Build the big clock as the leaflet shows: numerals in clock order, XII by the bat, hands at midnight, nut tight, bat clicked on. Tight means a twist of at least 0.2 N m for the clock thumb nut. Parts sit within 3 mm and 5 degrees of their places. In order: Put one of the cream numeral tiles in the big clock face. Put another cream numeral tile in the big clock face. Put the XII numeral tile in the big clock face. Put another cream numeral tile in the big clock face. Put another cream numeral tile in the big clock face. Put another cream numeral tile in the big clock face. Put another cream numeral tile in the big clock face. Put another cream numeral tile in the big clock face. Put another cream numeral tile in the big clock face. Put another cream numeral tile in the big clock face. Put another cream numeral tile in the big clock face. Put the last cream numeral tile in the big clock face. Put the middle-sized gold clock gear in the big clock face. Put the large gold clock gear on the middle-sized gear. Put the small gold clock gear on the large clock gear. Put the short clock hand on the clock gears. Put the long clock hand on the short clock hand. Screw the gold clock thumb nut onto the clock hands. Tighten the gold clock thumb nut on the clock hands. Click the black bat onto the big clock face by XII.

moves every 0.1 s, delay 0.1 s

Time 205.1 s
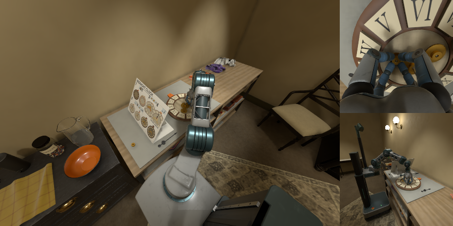C548 R549675438498600502401498514019t500481656i519500656m500519657r481500656e540581372 E459548

Rt500501500i498499499m500498499r502499499
Rt500499500i501500500m500501500r499500500
R500495500t500497500i503500500m500503500r497500500
R499488499t500495500i505500500m500505500r495500500
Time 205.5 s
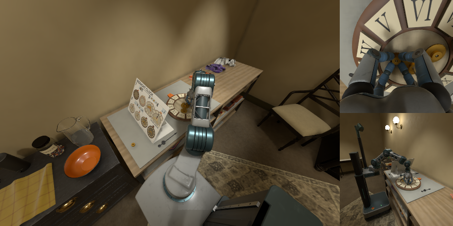C548 R549675438498600502401498514022t500479657i521500656m500520657r480500657e540581372 E459548

R498478494501500500500t500493500i507500500m500508500r493500500
R498471486502500500500t500495501i506500501r494500501
R497462478503500500500t500497501
R496456471503500499500
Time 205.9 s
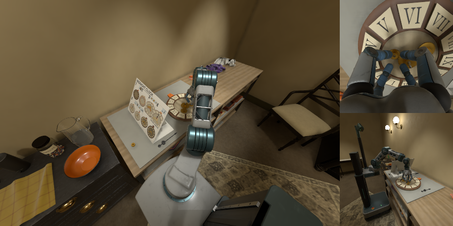C548 R548665435498600505401497514036t500473657i527500657m500527657r473500657e540575367 E459548

R494452467503500499500
R494451465503500500500r499500500e500468451
R495450465503500500500e500473450
R495450465503500500500e499478450
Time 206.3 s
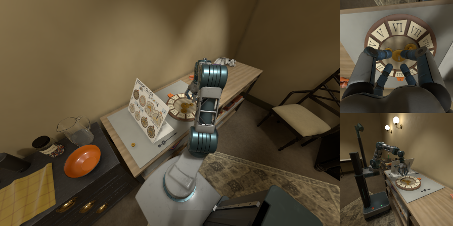C548 R546645421499599511401498514038t500472658i528500657m500528657r472500657e539560349 E459548

R493450466503500499500e497482451
R494451466503500499500
R495450466502500500500
R495451466502500500500
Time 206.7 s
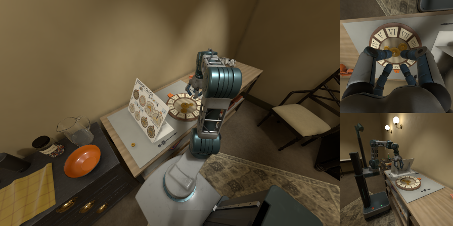C548 R543623407501599517401498514038t500472658i528500657m500528657r472500657e538551328 E459548

R495456469502500500500
R496463473502500500500
R497471480501500500500
R497480486501500499500
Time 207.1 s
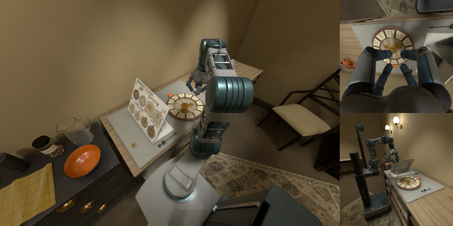C548 R542605395501598521401498514038t500472658i528500657m500528657r472500657e537550311 E459548

R498490493
hold
hold
hold
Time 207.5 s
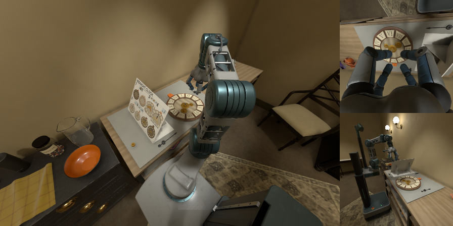C548 R541601393502598522401498514038t500472658i528500657m500528657r472500657e536550307 E459548

hold
B499500503
R500501500 B496500510
B491500522
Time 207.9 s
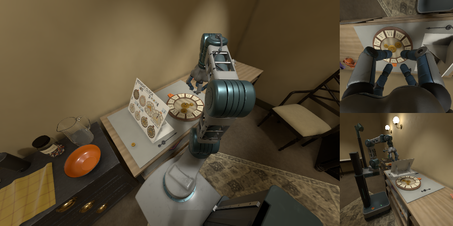C548 R541601393502598521401498514038t500472658i528500657m500528657r472500657e536550307 E459548

B485500534
B481499544
R500501500 B477499554
R499501500 B474498561
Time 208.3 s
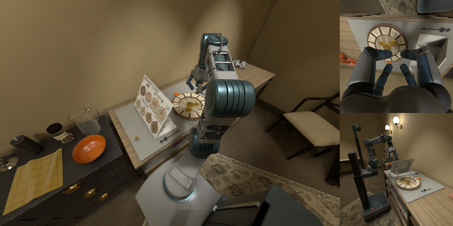C548 R541601393502598521401498514038t500472658i528500657m500528657r472500657e536550308 E459548

B471498567
R499501499 B469498572
B467498575
B466497578
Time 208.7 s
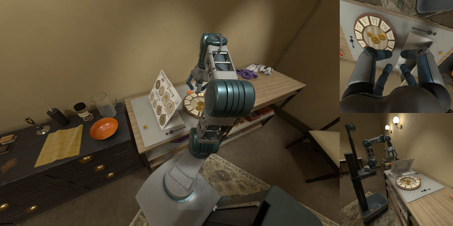C548 R540601393502598521401498514038t500472658i528500657m500528657r472500657e535550308 E459548

B466497578
B467498575
B468498571
B470498569
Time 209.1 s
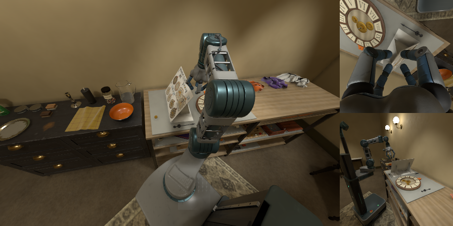C548 R540601393502598521401499514038t500472658i528500657m500528657r472500657e535550308 E459548

B473498563
B476499553
B480499543
R501501500 B485499535
